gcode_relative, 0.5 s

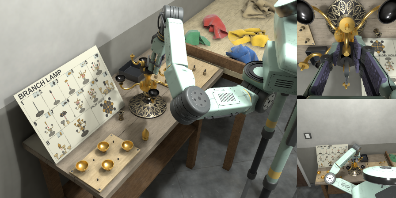R 624 -75 222, 22 -8 -97, 37 93 1, 26. Base. Camera 405 1016 981, 17 -75 -64, -97 -24 2

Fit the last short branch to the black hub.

G91 G1 X-12.7 Y-13.1 Z53.1 A-0.1 B-0.1 C2.0 S26.0
